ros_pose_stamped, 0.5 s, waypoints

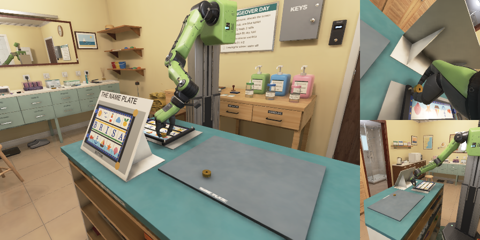R 327 -587 55, -26 -1 -96, -5 -100 2, 11, tips 17 28 124, 16 65 125, 7 45 63, -10 43 56. Base. Camera 1005 -930 367, -80 51 -32, 54 84 -3
pose: {position: {x: 0.3268, y: -0.5868, z: 0.0547}, orientation: {x: 0.991, y: -0.028, z: -0.133, w: 0.007}}
gripper: {position: 0.0112}
thumb: {thumb_x: 0.0166, thumb_y: 0.0284, thumb_z: 0.1241}
index: {index_x: 0.0158, index_y: 0.0646, index_z: 0.1252}
middle: {middle_x: 0.0067, middle_y: 0.0446, middle_z: 0.0625}
ring: {ring_x: -0.0100, ring_y: 0.0432, ring_z: 0.0558}
base: {forward: 0.0000, left: 0.0000, turn_left: 0.000}

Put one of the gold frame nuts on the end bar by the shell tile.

pose: {position: {x: 0.3381, y: -0.5895, z: 0.0493}, orientation: {x: 0.992, y: 0.000, z: -0.129, w: 0.001}}
gripper: {position: 0.0000}
thumb: {thumb_x: 0.0174, thumb_y: 0.0384, thumb_z: 0.1218}
index: {index_x: 0.0171, index_y: 0.0542, index_z: 0.1224}
middle: {middle_x: 0.0067, middle_y: 0.0446, middle_z: 0.0624}
ring: {ring_x: -0.0100, ring_y: 0.0433, ring_z: 0.0559}
